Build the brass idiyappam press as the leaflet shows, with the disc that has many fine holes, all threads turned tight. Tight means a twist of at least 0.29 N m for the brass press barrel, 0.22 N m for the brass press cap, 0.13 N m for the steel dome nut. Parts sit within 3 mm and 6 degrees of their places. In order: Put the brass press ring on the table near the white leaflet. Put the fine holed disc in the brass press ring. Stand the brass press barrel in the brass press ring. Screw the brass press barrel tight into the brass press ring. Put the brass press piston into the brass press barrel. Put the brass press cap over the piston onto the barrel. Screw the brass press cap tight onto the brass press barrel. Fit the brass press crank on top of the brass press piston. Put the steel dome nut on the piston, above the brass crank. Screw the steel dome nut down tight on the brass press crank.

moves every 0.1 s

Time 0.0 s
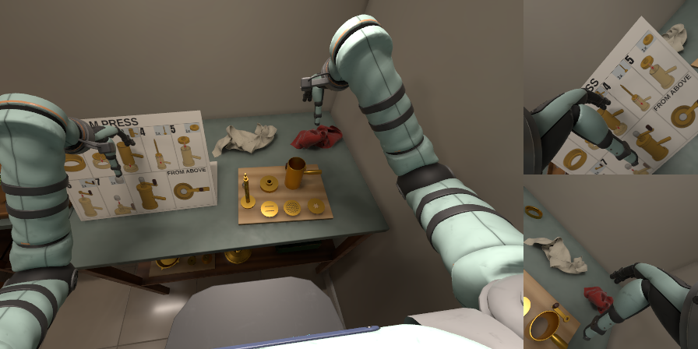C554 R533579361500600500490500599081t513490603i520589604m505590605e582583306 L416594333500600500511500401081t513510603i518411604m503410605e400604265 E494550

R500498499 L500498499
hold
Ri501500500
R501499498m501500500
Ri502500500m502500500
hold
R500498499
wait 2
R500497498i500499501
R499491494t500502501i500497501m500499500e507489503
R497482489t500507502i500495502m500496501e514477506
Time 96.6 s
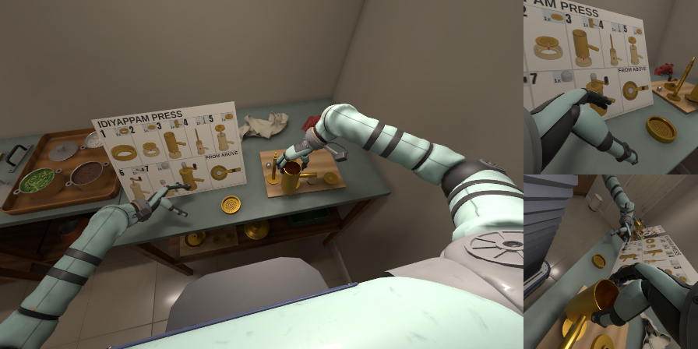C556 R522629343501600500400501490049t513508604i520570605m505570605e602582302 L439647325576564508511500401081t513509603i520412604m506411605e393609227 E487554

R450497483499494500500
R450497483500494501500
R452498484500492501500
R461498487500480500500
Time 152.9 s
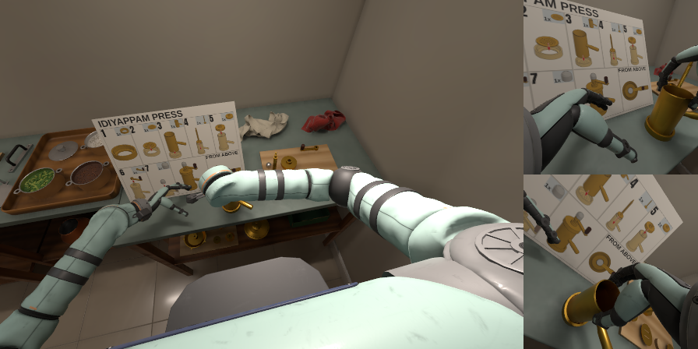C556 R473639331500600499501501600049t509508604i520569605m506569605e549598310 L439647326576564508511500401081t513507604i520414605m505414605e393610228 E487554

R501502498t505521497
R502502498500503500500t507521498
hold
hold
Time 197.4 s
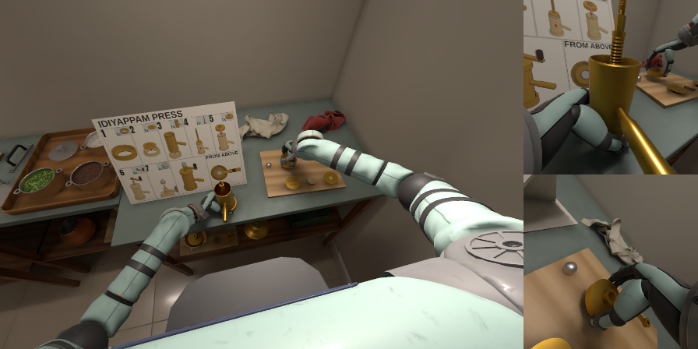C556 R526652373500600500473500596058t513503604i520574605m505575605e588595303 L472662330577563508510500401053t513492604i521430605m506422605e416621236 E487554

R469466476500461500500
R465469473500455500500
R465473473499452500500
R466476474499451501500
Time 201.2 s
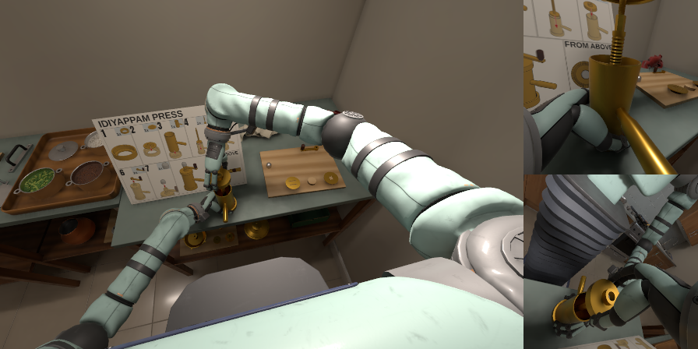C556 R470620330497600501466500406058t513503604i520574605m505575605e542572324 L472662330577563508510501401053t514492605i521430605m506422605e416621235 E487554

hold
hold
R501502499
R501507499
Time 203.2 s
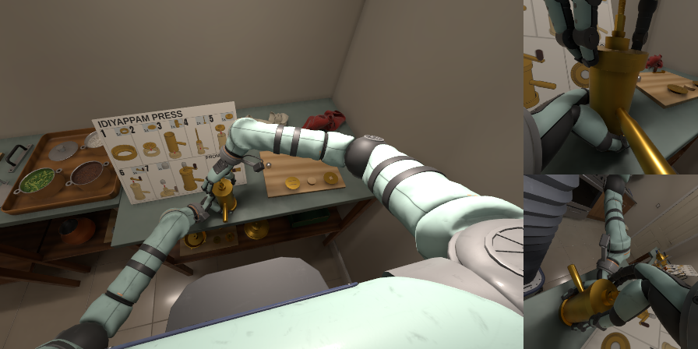C556 R469635330500600503408501460058t513503604i520574605m505574605e557584320 L472662330577564508510501400053t513492605i521430605m506422605e416621236 E487554

R499500500500549501500
R499499500500550501500e515512492
R499499500500550501500
R499500501500550500500t502513500m500494499
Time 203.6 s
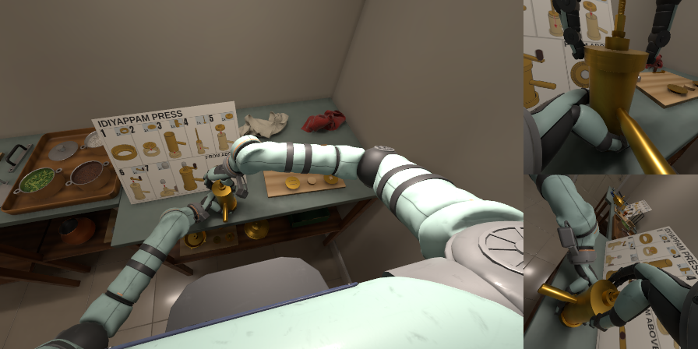C556 R469634330501600502406500534058t512503604i520573605m505574605e564589316 L472662330577564508510501400053t513492605i521430605m506422605e416621236 E487554

R499500501500550500500
R499499501501550500500e474531477
R499499502501550499500
R499499502501550499500
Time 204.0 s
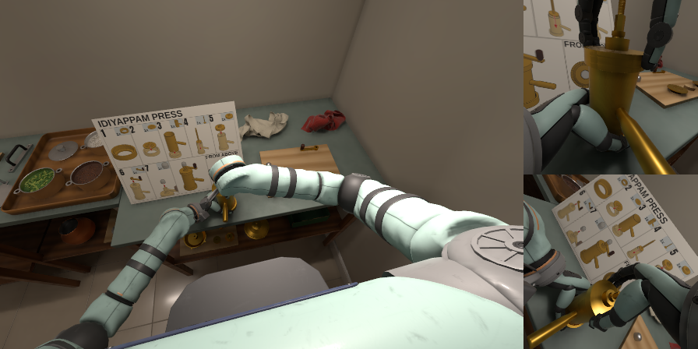C556 R469634331502600501455500589059t512502604i519573605m505573605e554602307 L472662330577564508510501400053t513492605i521430605m506422605e416621236 E487554

R500499502501550499500
R500499501501549499500
R500499500500541499500t504515500i500498500m500496499e457509469
R501499500500530498500e469499484
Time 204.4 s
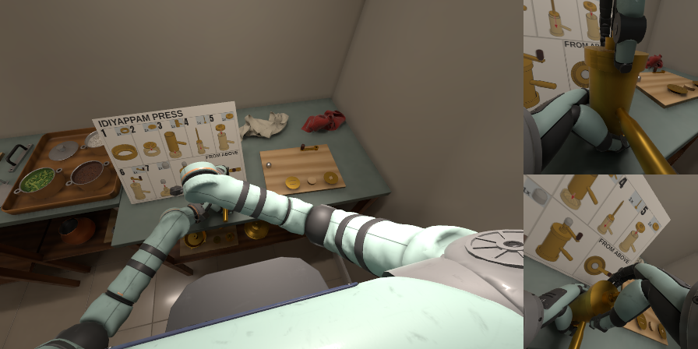C556 R469635332501600499520501598059t511502604i519573605m505573605e536611292 L472662330577563508510501400053t513492605i521430605m506422605e416621236 E487554

R501499501501516498500
hold
hold
Rt503510500
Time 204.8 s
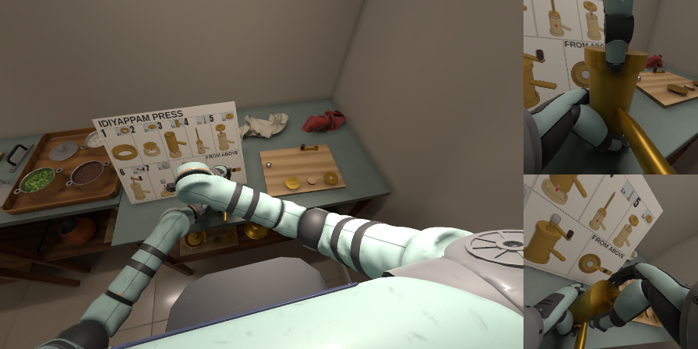C556 R469635332502600500529499596059t512502604i519573605m505574605e531610289 L472662330577563508510501400053t513492605i521430605m506422605e416621236 E487554

R500499501499500499500t501503500i500499500m500499500
Rt500499500i500501500m500501500
R500499500t500499500i500502500m500502500
Rt500499500i500503500m500502500
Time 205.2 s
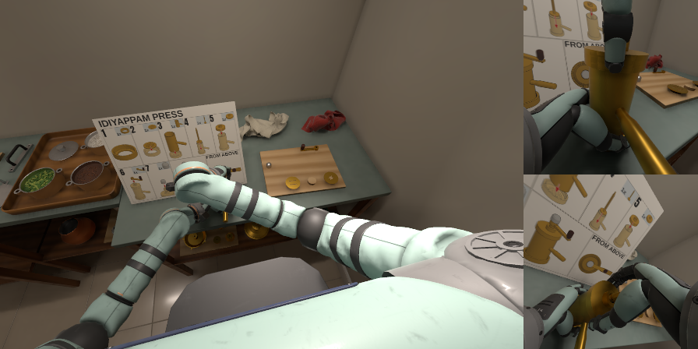C556 R469635332503600499529500596062t511500604i520574605m505575605e531610289 L472662330577563508510501400053t513492605i521430605m506422605e417621236 E487554

Rt500498500i500503500m500503500
Rt501495500i500507500m500506500
Rt501497500
Rm500504500
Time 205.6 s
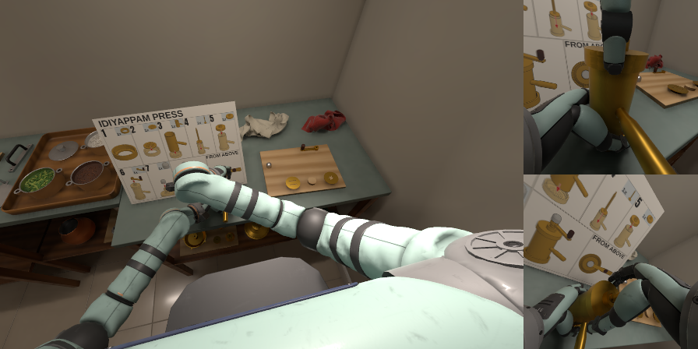C556 R469635332503600499529500596072t512496604i520581605m505580605e531610289 L472662330577563508510501401053t513492605i521430605m506422605e417621236 E487554

hold
R502499500500498500500t501501500
R501499500500487500500e519493522
R501499499500474500500
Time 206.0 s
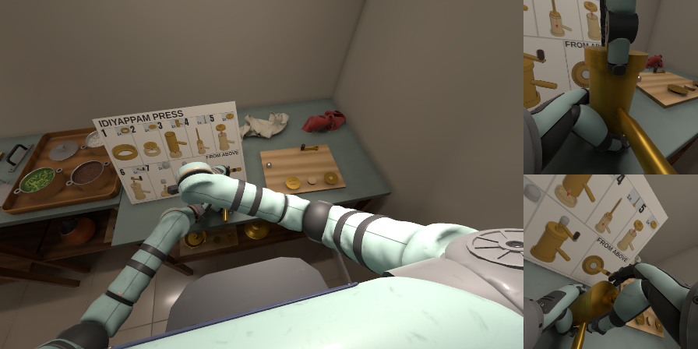C556 R469635332503600500515499599072t513497604i520582605m505582605e534609293 L472662330577563508510501401053t513492605i521430605m506422605e417621236 E487554

R503499500500462501500e544478543
R503500500499452501500e549473542
R503500499499447500500
R502499499499446500500
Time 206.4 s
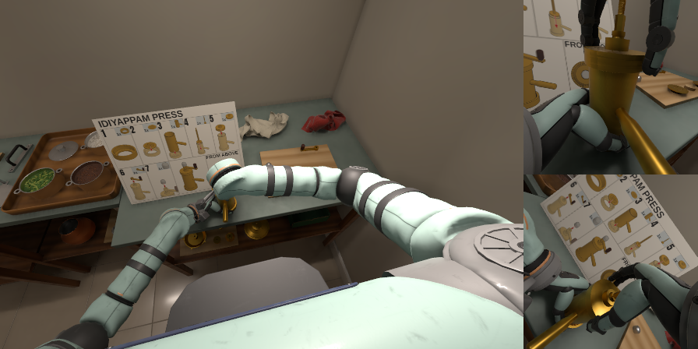C556 R469635331503600502446500584072t513497604i520582605m505582605e553598310 L472662330577563508510501401053t513492605i521430605m506422605e416621236 E487554

R502498499498446500500
R502498499498446501500
R502499499499446501500
R502499500499446501500
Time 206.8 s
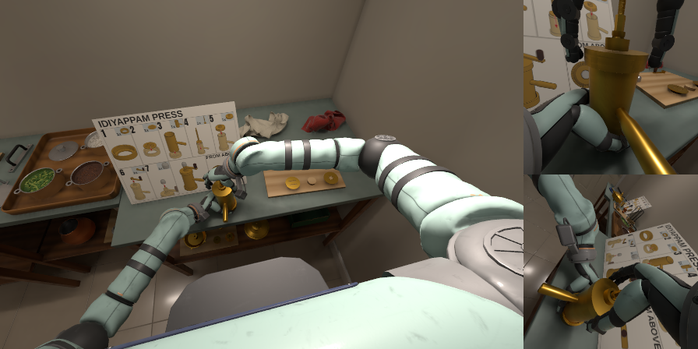C556 R469636330502600503401501517072t513497604i520582605m505582605e564584319 L472662330577563508510501401053t513492605i521430605m506422605e416621236 E487554

R502498501499447501500e491479512
R501497502499448501500
R500497501499447501500
R500498500499446500500
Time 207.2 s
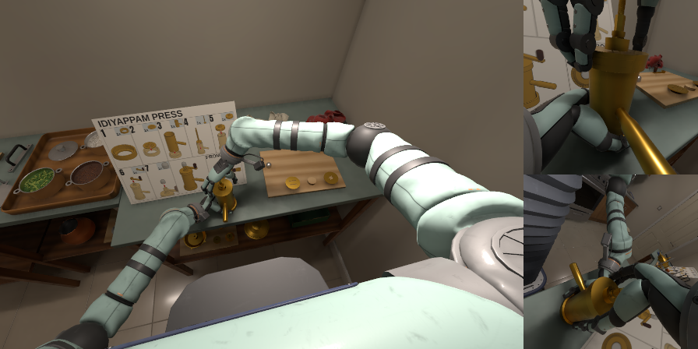C556 R470635331499600502420501440072t513497604i520582605m505582605e557578323 L472662330577564508510501401053t513492605i521430605m506422605e416621235 E487554

R500498499499446500500
R500498499499447500500
R500498500500447499500
R501499500501447499500
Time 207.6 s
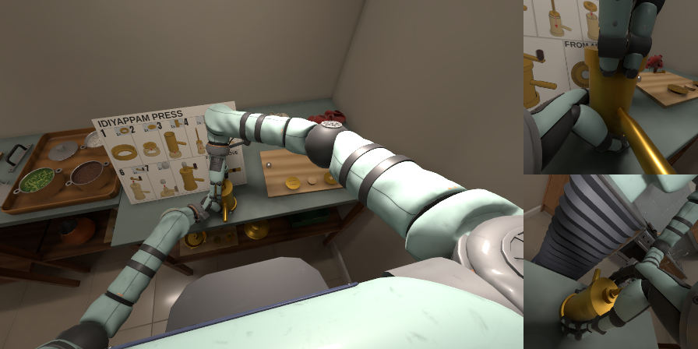C556 R469635331498600500489499401072t513497604i520582605m505582605e534575320 L472662330577563508510501401053t513492605i521430605m506422605e417621235 E487554

R501499499501447499500
R501498499501447499500
R502498500501447499500
R502498500502446499500e469491480
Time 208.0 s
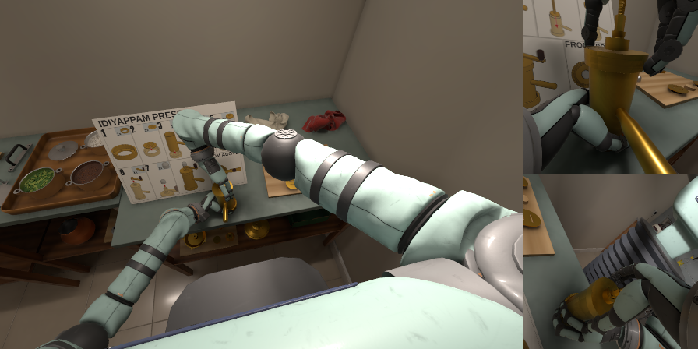C556 R470635331498600498565500424072t513497604i520582605m505582605e512571310 L472662330577563508510501401053t513492605i521430605m506422605e417621236 E487554

R501498500502446499500
R502499500502447499500e502494504
R502499500501448500500e511492513
R503499500501448500500
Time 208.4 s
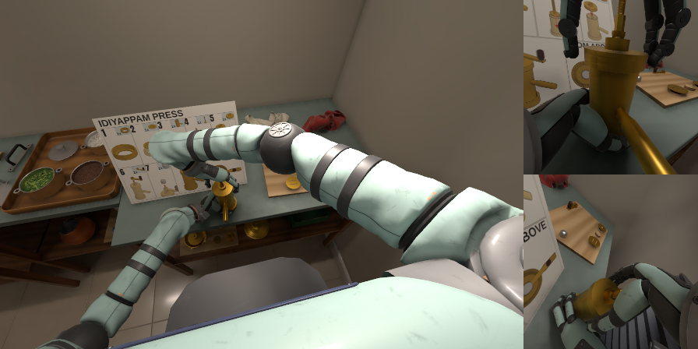C556 R470635331500600499600500496072t513497604i520582605m505582605e511568311 L472661330577563508510501401053t513492605i521430605m506422605e417621236 E487554

R502499500500447500500e520502513
R502499500500449500500
R501499499500458500500
R501499499500469500500
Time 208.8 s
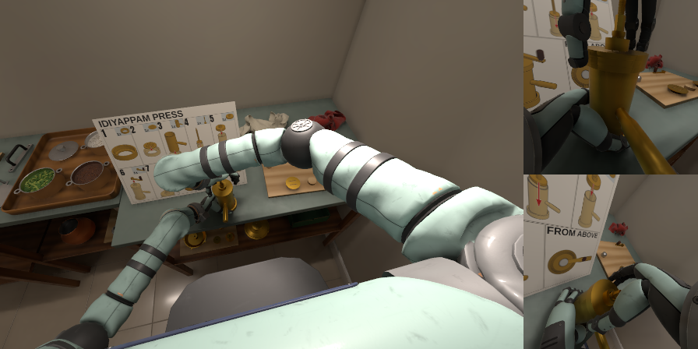C556 R470635331500600500579500562072t513497604i520582605m505582605e521571317 L472662330577563508510501401053t513492605i521430605m506422605e417621236 E487554

R501499499500483500500
R501499499
hold
hold
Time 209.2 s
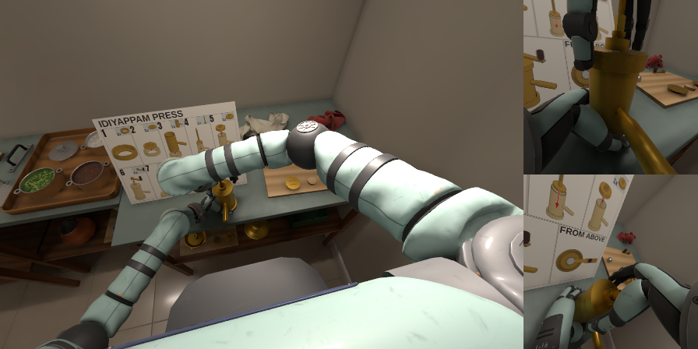C556 R470635331501600500573500569072t513497604i520582605m505582605e524573317 L472662330577563508510501401053t513492605i521430605m506422605e417621236 E487554

Rt500507500i500495500m500494500
hold
Rt500507500i500495500m500494500 Lt499473494
Rt500502500i501495500m500495500
Ri501495500m500498500
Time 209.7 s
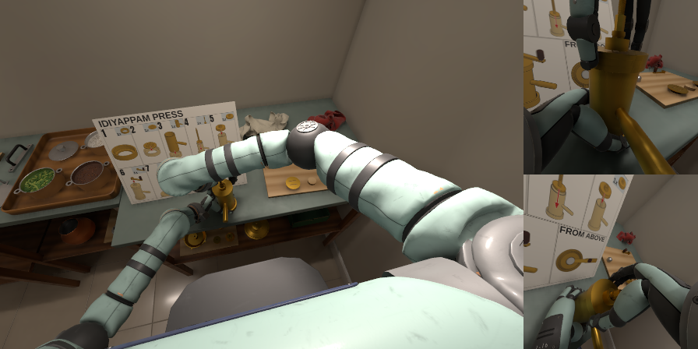C556 R470635331501600500573500569060t513502604i520575605m505575605e524573317 L472662330577563508510501401053t513492604i521430605m506422605e417621236 E487554

Ri500495500m501500500
Rt500507501i500499500m500498500
Rt500512500i499498500m500496500
Rt500515500i499496500m500494500
hold
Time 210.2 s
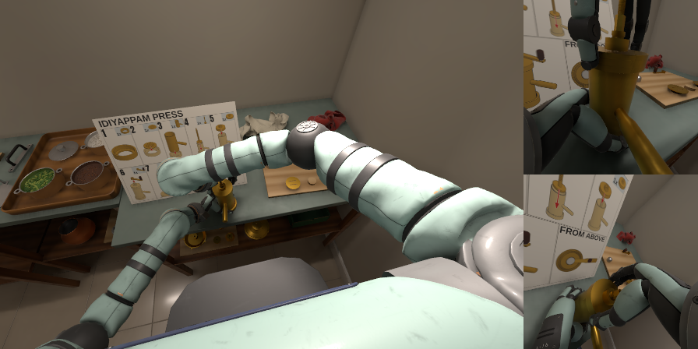C556 R470635331501600500573500569058t513504604i520575605m505575605e524573317 L472662330577563508510500401053t513492604i521430605m506422605e417621236 E487554

R502499500500507500500
R502499500500519500500i500495501
R502500500500532500500
R502500500500544500500
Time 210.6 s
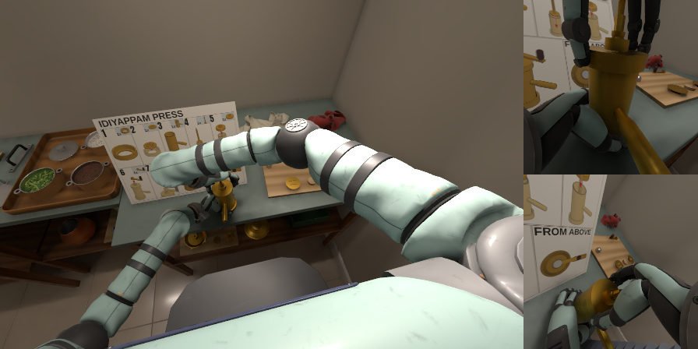C556 R470635331501600499593500538058t513504604i520574606m506575605e518570316 L472662330577563508510500400053t513492604i521430605m506422605e417621236 E487554

R502499500501550500500
R502499500501552500500
R502499500500553501500
R502499500500553501500
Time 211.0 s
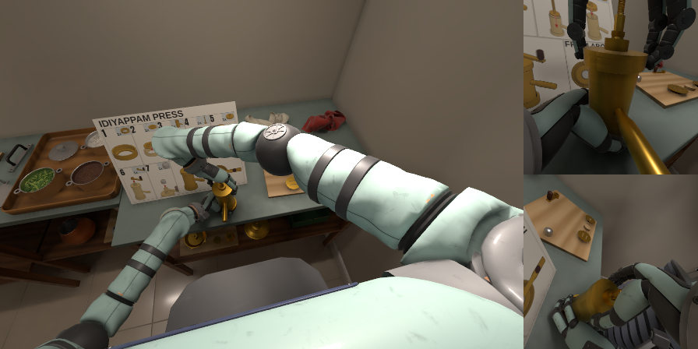C556 R470635331500600500591500459058t512504604i520574606m506575605e509567310 L472662330577563508510500400053t512492604i521430605m506422605e417621236 E487554

R501499500500553500500
R501499499500552500500t503513500i499495500 Lt501473495
R502500499501552501500
R502500499500552500500e546510527
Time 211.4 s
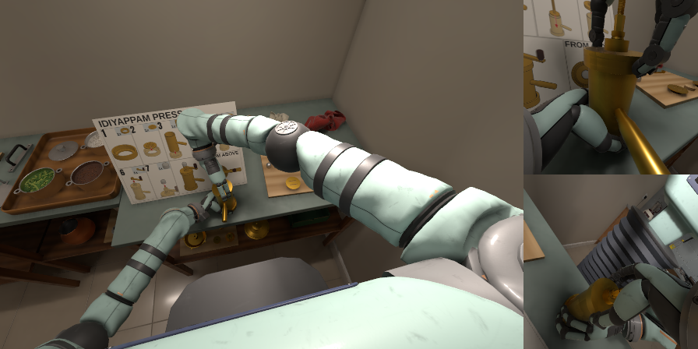C556 R470635331500600500533500405058t514505604i520575606m506576605e513569313 L472662330577563508510500400053t512492604i520430605m506422605e417621236 E487554

R502499500500553500500e553518524
R502499500500553501500
R502499500500553501500t499512500i499494500
R501500500501553501500
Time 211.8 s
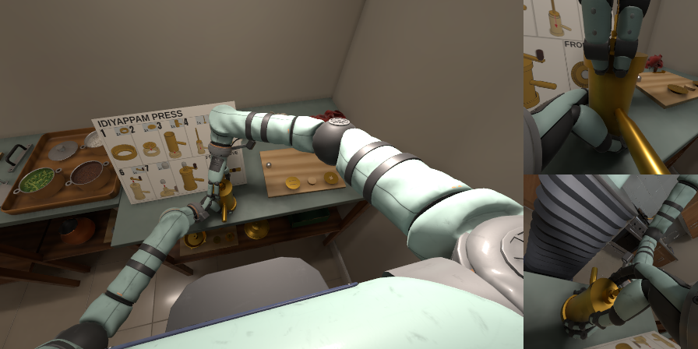C556 R469635331501600500453500412058t515505605i520575606m506576605e538575322 L472662330577563508510500400053t512492604i520430605m506422605e416621235 E487554

R501500500501553501500e554504507
R501500500500552501500
R501500500501552500500
R501500500501551500500
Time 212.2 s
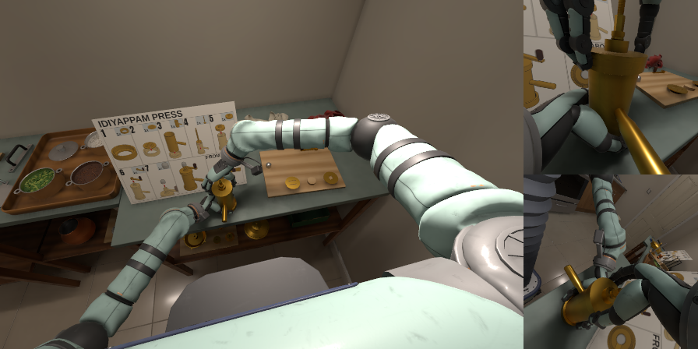C556 R469635331502600500404502474058t515504605i520575606m506576605e558574325 L472662330577563508510500400053t512492604i520430605m506422605e416621236 E487554

R501500499501550501500e521503498
R501500499501551501500e514524489
R500500500501553501500
R500499501501553500500
